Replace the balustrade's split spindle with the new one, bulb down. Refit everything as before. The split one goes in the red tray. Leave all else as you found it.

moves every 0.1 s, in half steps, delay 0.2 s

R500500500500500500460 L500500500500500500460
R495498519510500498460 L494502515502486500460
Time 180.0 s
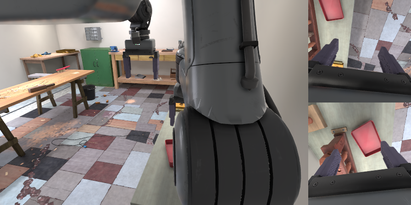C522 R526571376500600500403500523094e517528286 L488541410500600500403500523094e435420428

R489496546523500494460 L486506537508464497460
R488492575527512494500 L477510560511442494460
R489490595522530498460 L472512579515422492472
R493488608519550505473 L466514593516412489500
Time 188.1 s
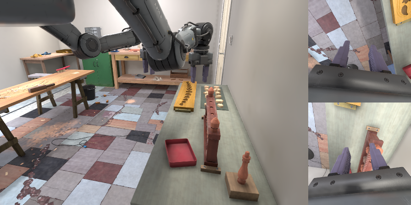C522 R553558448500600500600500506045e505515376 L498558502500600500561500421046e431515449

B508549417
B508550417
B508549417
B508549417
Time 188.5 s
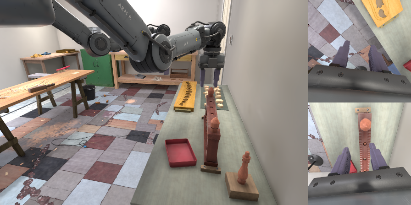C522 R558558432500600500599500484045e493515372 L516558497500600500542500409046e440515461

B507548418
B507548420
B507547422
B507545425
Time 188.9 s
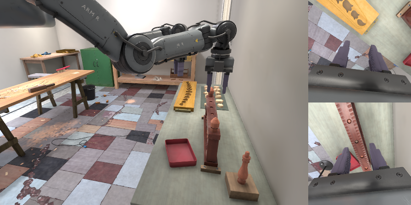C522 R559558413500600500591500459045e481515371 L534558486500600500518500402046e452515470

B506542428
B506540431
B506538436
B505536440
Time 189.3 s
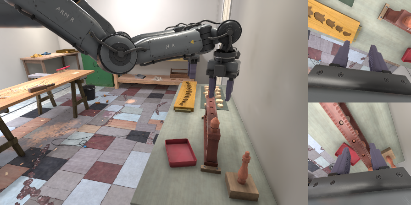C522 R555558396500600500580500440045e471515373 L548558473500600500495500400046e465515476

B504532445
B503529451
B503526457
B503523462
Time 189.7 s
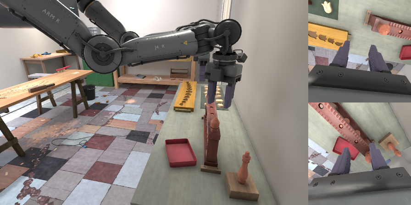C522 R549558382500600500566500425045e463515375 L558558459500600500476500403046e475515478

B502519468
B502515475
B501510482
B500506489
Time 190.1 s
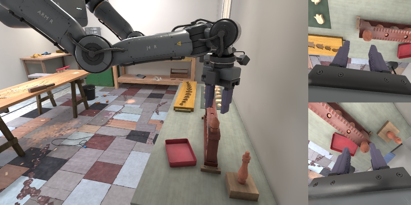C522 R546558376500600500559500419045e459515378 L561558452500600500467500406046e481515479

B500503495
hold
hold
hold
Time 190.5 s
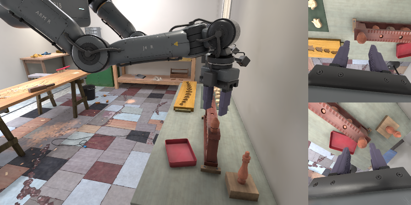C522 R544558374500600500557500418045e458515378 L562558449500600500464500407046e482515479

R503510493500536500500 L503508493500510500500
R506520487500574500500 L508518489500522500500
R505528491500586500500 L507530491500532500500
R502530498500588500500 L504542497500538500500e519486517
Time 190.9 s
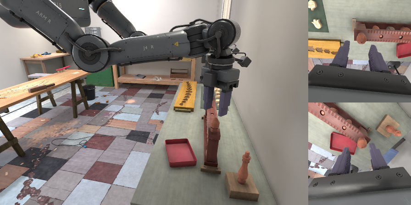C522 R545561372500600500533500405045e460513379 L563560448500600500457500410046e483513479

R498534500500588500500 L500542502500538500500e524482520
R500532500498586500500 L500536500498532500500e522482521
R500530500498584500500 L500528500498524500500e519482517
R500528502500576500460 L500522500500518500460e516484514
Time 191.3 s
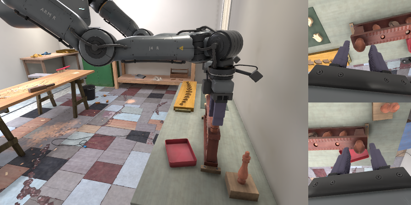C522 R545567372500600501475501403045e463509384 L563568448500600500436500423046e488510483

R500518502500546500460 L500512500500510500460e511490508
R500506500498516500460 L500504500500504500460
L500500500
L500498500500500500461
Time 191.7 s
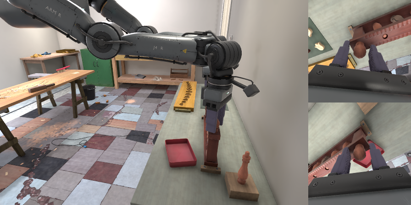C522 R545572372500600500435500424045e466506387 L563572448500600500428500431046e490508485

R500500500500498500464
hold
hold
hold
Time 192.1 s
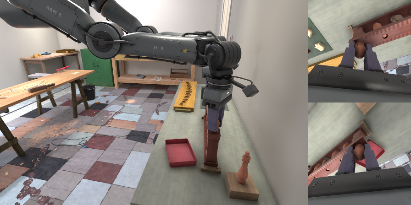C522 R545572372500600500435500424025e466506387 L563572448500600500427500431025e490508485

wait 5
R500500500500454500500 L500498500500454500500
R502500500500408500500 L500498500500408500500
R500498500500394500500e474534478 L500498500500394500500
R500498500500392500500 L500498500500392500500
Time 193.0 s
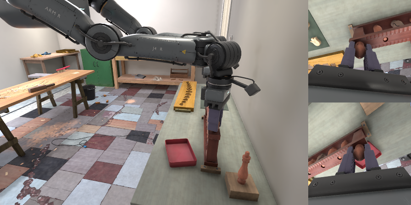C522 R545572372500600500464500407025e464508386 L563572448500600500454500411025e488510484

R500498500500392500500 L500498500500390500500
R500498500500390500500 L500498500500390500500
R500498500500390502500 L500496500500392500500
R500498500500392502500 L500496500500392500500
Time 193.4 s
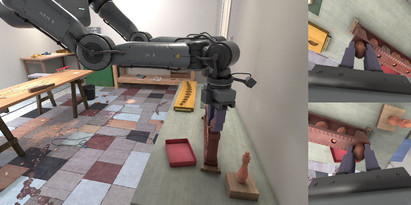C522 R545572372500600500553500415025e458515382 L563572448500600500544500410025e483515483

R500498500500392500500 L500496500500392500500
R500498500502392500500 L500496500500392500500
R500498500502392500500 L500496500500390500500
R500498500500390500500 L500496500500390500500
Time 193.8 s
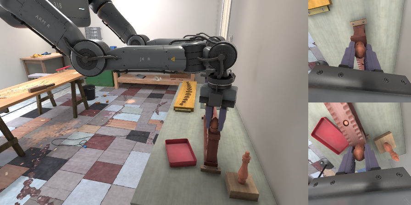C522 R545571372500600500598500480025e456518380 L563572447500600500595500470025e480518482

R500498500500392500500 L500496500500392500500
R500498500500392500500 L500496500500392500500
R500498500500392500500 L500496500500392500500
R500498500500392500500 L500496500500392500500
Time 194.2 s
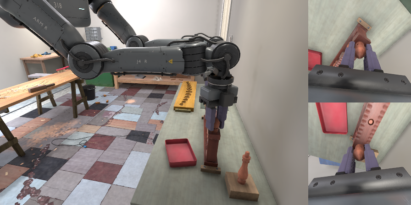C522 R545571372500600500581500559025e455518378 L563572447500600500587500550025e479518480

R500498500500392500500 L500496500500390500500e509484482
R500498500500392500500e514484486 L500496500500390500500
R500498500500392500500 L500496500500392500500
R500498500500390500500 L500496500500392500500
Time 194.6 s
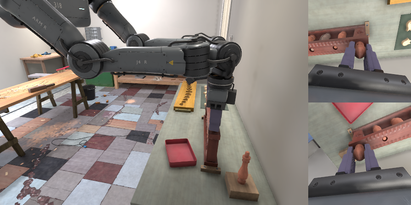C522 R545571372500600500512500599025e456516376 L563572448500600500522500597025e481515477

R500498500500390500500 L500496500500392500500
R500498500500392500500 L500496500500392500500
R500498500500394500500 L500496500500392500500
R500498500500392500500 L500496500500390500500
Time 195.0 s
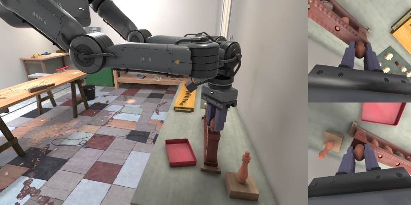C522 R545571372500600500443500582025e460512373 L563572448500600500453500588025e483510472

R500498498500392500500 L500496498500390500500
R500498498500392500500 L500496498500392500500
R500498498500394500500 L500496498498394500500e510476484
R500498500500394500500 L500496498498394500500e505488493
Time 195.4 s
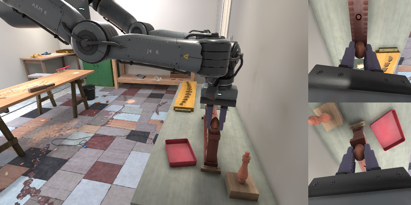C522 R545571372500600500401500514025e465504368 L563571448500600500403500524025e486503466

R500498500500392500500 L500496498500392500500e502496498
R500498498500392500500 L500496498500392500500e500500500
R500498498500392500500 L500496498500392500500e500500502
R500498498500392500500 L500496498500392500500e500500502
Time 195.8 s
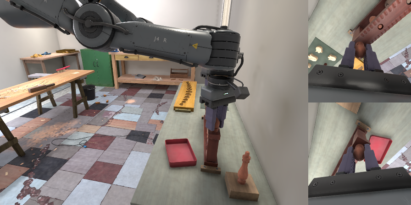C522 R545571372500600500429500430025e469498365 L563571448500600500422500438025e487501466

R500498500500392500500 L500496500500392500500e502498500
R502498500500394500500 L500496500500392500500e502498500
R502498500500394500500 L500496500500392500500e504492497
R500498498500400500515 L500496500500400500515
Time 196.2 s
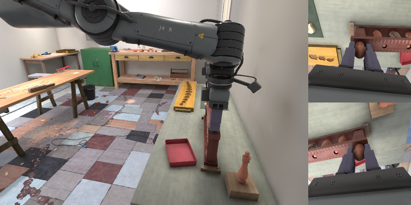C522 R545571372500600500503500400025e471493364 L563571448500600500493500400025e487501465

R500498498500438500500 L500496500500438500500
R500498500500478500500
hold
L500498500500500500500
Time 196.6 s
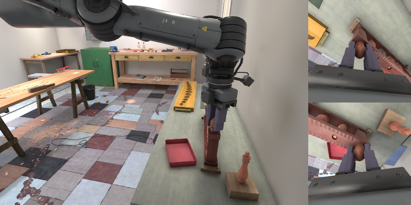C522 R545571372500600500540500408025e472491364 L563571448500600500530500405030e487499464

hold
hold
hold
R500500500
hold
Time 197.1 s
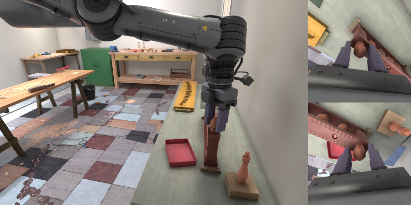C522 R545571372500600500540500408040e472491364 L563571448500600500530500405040e488499464

hold
L502500500
hold
L500500500
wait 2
R500500500500546500500 L500500500500546500500
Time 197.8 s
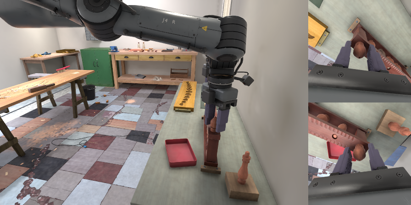C522 R545571372500600500540500408040e472491364 L563571448500600500530500405040e488499464

R500500500500592500500 L500500500500592500500e492526515
R500500500500606500500 L500500500500608500500
R500500500500608500500 L500500502500608500500e488536524
R502500500500608500500 L500500500500608500500
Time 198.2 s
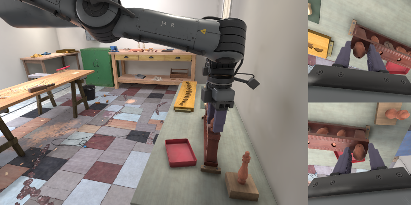C522 R545571372500600500477500403040e471493364 L563571447500600500466500406040e486503467

R500502500500608500500 L498502500500608500500
R500500500500608500500 L500500500498606500500
R500500500500608500500e485530508 L500500502498606500500
R500500502500608500500 L500500500500608500500
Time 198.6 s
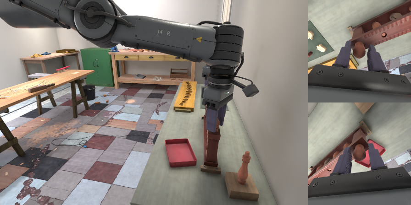C522 R545571372500600501418500442040e469497365 L563571447500600500413500451040e483510472

R498502502500608500500 L500500500500608500500
R500500500498608500500 L502500500500606500500
R500500500498608500500 L500502502498606500500
R500500500500606500500 L500500500498608500500
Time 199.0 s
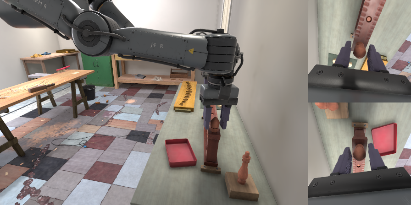C522 R545571372500600500402500521040e466504367 L563571448500600501405500531040e481515477

R500500500500606500500 L500500500500606500500
R500500500500608500500 L500500500500606500500
R500500500500608500500 L500500500498608500500
R500500500500606500500 L500500500498608500500
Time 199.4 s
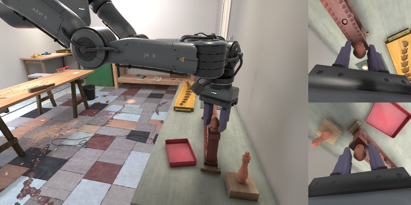C522 R545571372500600500458500591040e461511372 L563571448500600500467500594040e479518480

R502500502500606500500 L500500500500608500500
R500500500500608500500 L500500500500606500500
R500500500498608500500 L500500500500606500500
R500500500498606500500 L500500500500608500500
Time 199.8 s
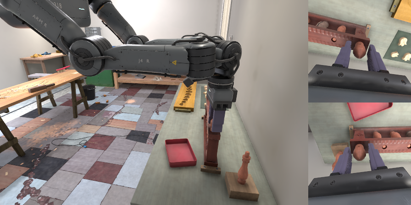C522 R545571372500600501538499592040e457516376 L563571448500600500547500588040e480518481

R500500500500606500500 L500500500500608500500
R500500500500608500500 L500500500498606500500e521480505
R500500500500608500500 L502500500500606500500
R502500500500606500500 L502498500500608500500
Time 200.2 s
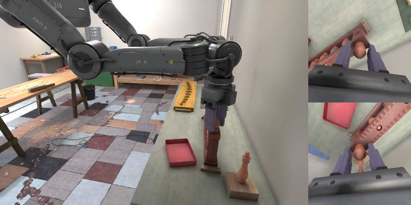C522 R545571372500600500589500545040e455518378 L563571448500600500594500535040e482516483

R500500500498606500500 L500500498500608502500
R500500500498608500500 L500500500500606502500
R500500500500608500500 L500498502500606500500
R500500500500606500500 L500500500498608500500
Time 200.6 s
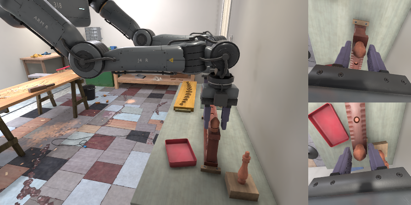C522 R545571372500600500589500455040e456518380 L563571448500600501585500447040e489509484

R502500500498606500500 L500500498498608500500
R502500500498608500500 L500498500500606500500e523470506
R500500500500608500500 L500500500500606500500
R498498500500606500500e516480512 L500500502500606502500
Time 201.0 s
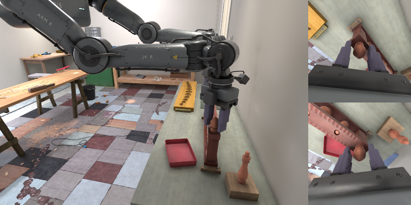C522 R545571372500600500538500407040e459515382 L563571447500600500528500404040e495502487

R500498500500606500500 L500498502500608500500
R502500500500608500500 L500500500500608500500
R500502500500600502500 L498502500500600500500e510484498
R500500500498560502500 L502498500500562500500
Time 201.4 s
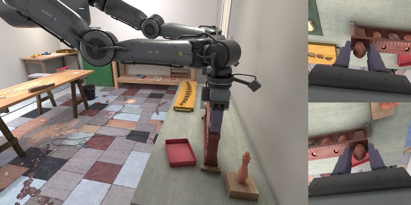C522 R545571372501600501450501414040e463509385 L563571448500600500441500419040e498496487

R500498498498520500500
R498500500
R500500500500500500460 L500500498500500500460
hold
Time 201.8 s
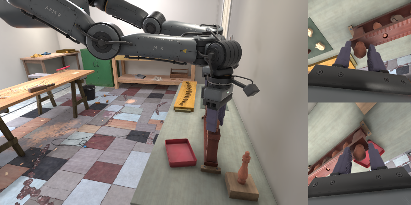C522 R545571372500600500435500424040e465507387 L563571448500600500428500431040e499494487

hold
hold
hold
hold
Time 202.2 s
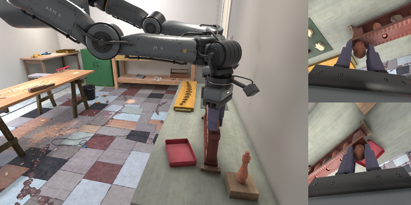C522 R545571372500600500435500424025e465506387 L563571448500600500427500431026e499494487

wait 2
R500500500500454500500 L500500500500454500500
R500500500500408500500e477532482 L500500500500408500500
R500500500500392500500 L500500500500394500500e486526500
R500500500500392500500 L500500500500392500500
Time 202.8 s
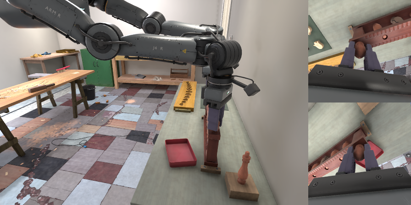C522 R545571372500600500464500407024e463510385 L563571448500600500455500411025e498496487

R500500500500392500500 L500500500500392500500
R500500500500392500500 L500500500500392500500
R500500500500392500500 L500500500500392500500e472538492
R500500500500392500500 L500500500500392500500
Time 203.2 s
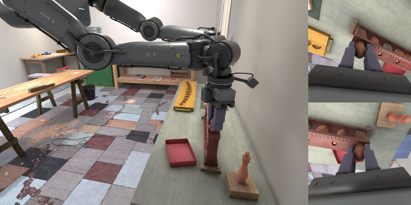C522 R545571372500600500544500410024e458515381 L563571448500600500534500406025e495502486

R500500500500392500500 L500500500500392500500
R500500500500392500500 L500500500500392500500
R500500500500392500500 L500500500500392500500
R500500498500392500500 L500500500500392500500
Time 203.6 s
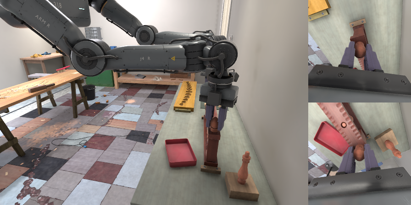C522 R545571372500600500596500471024e456518380 L563571448500600500592500461025e488510484

R500500500500392500500 L500500500500392500500
R500500500500394500500 L500500500500394500500
R500500500500394500500 L500500500500394500500
R500500500500392500500 L500500500500392500500
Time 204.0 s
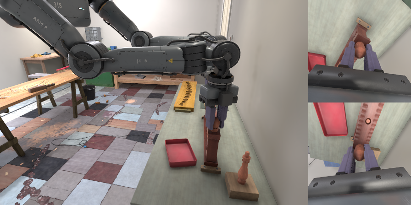C522 R545571372500600500591500542024e455518378 L563571448500600500595500532025e483515482

R500500500500392500500 L500500500500392500500
R500500500500392500500 L500500500500392500500
R500500500500392500500e518480485 L500500500500392500500
R500500500500394500500 L500498500500394500500
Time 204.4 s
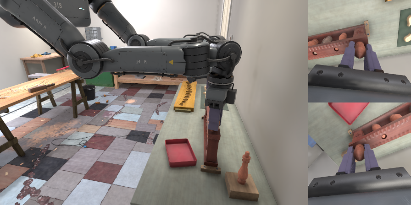C522 R545571372500600500532500595024e456517377 L563571448500600500541500591025e480518481

R500500500500394500500 L500498500500394500500
R500500500500392500500 L500498500500392502500
R500500500500392500500 L500498500500392502500
R500500500500392500500 L500498500502392500500
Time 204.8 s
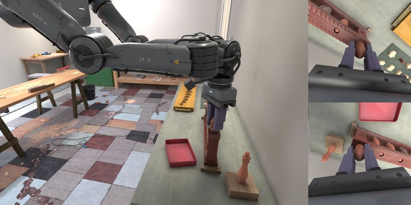C522 R545571372500600500452500588024e461511373 L563571448500600500462500592025e479518480

R500500500500392500500 L500498500502392500500
R500500500500394500500 L500498500500394500500
R500500500500394500500 L500498500500394500500
R500498500500392500500 L500498500500392502500
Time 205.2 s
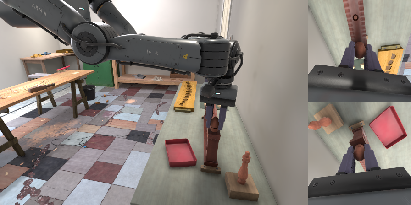C522 R545571372500600500403500524024e465504368 L563571448500600500406500534025e480516478

R500498500500392500500 L500498500500392500500
R500498500500392500500 L500498500500394500500
R500498500500394498500 L500498500498394500500e514472475
R500498500500394498500 L500498500500392500500
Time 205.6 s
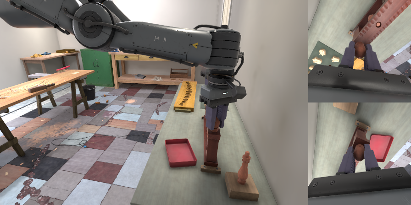C522 R545571372500600501416500445024e469496365 L563571448500600500411500455025e483510472

R500498500500392500500 L500498500500392500500
R500498500500392500500 L500498500500392500500
R500498500500392500500 L500498500500392500500e511470482
R500498500500400500515 L500498500500400500515
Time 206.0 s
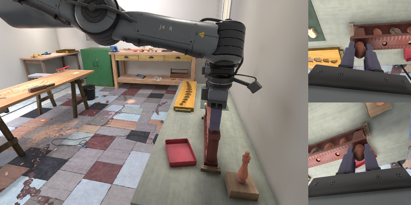C522 R545571372500600500493500400024e471492364 L563571448500600500483500401025e486502466

R500498500500438500500 L500498500500438500500
R500498498500478500500
hold
hold
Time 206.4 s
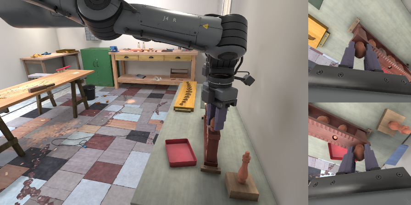C522 R545571372500600500540500409034e472490364 L563571448500600500531500405025e488499464

R500500502
R500500502
hold
hold
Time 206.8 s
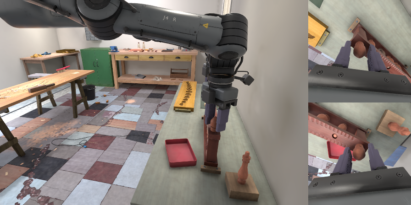C522 R545571372500600500540500408039e472490364 L563571448500600500530500405040e488499464

R500500500500546500500 L500500500500544500500
R500500500500592500500e492518501 L500500500500590500500
R500500502500606500500 L500502500500608500500e489534522
R500502502500608500500 L500502500500608500500
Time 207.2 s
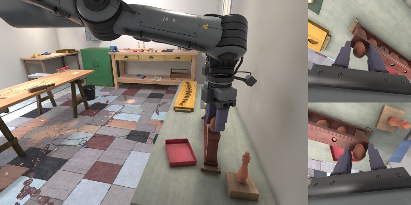C522 R545570372500600500497500400039e471492364 L563571448500600500487500401040e487501466

R500500500500608500500 L498500500500608500500
R500500498500608500500 L500500500498608500500
R500500500500608500500 L500502500498608500500
R500500502500608500500 L500500500500608500500
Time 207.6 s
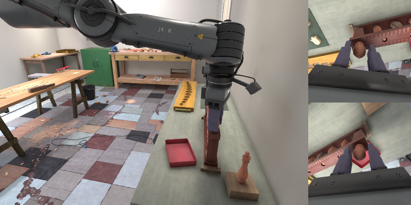C522 R545570372500600500425500434039e470496364 L563571448500600500418500442040e484509471

R500500500500608500500e484530513 L500500500500608500500
R500502500500608500500 L500500500498606500500
R498502500500608500500 L500500502498606500500
R500500500500608500500 L500500502500608500500
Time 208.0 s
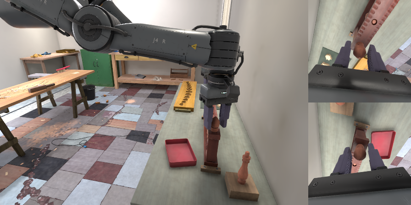C522 R545571372500600500400500500039e466502367 L563571447500600500401500511040e481514476

R502500500500608500500 L500500500500608500500
R500500500500608500500 L500500500498606500500
R500500500500608500500 L500500500498606500500
R500500502500606500500 L500500500500608500500
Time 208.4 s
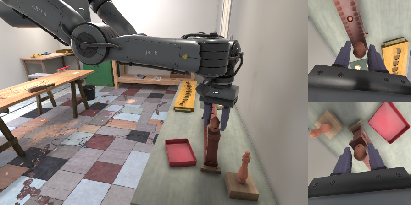C522 R545571372500600500432500574039e462509371 L563571448500600500440500580040e480517479

R500500500500606500500 L500500500500606500500
R500500500500608500500 L500500500498606500500
R500500500498608500500 L500500500498608500500
R500500500498606500500 L500500500500608500500
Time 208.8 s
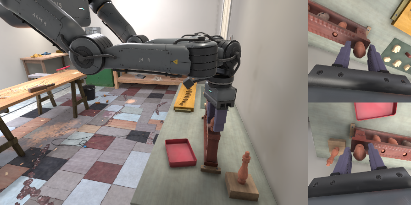C522 R545571372500600500508499600039e458515375 L563571448500600500518500598040e479518481

R502500500500606500500 L500500498500606500500
R500500500500608500500 L500500498500608500500
R500500500500608500500 L502500500500608500500
R500500502500606500500 L502500502500606500500
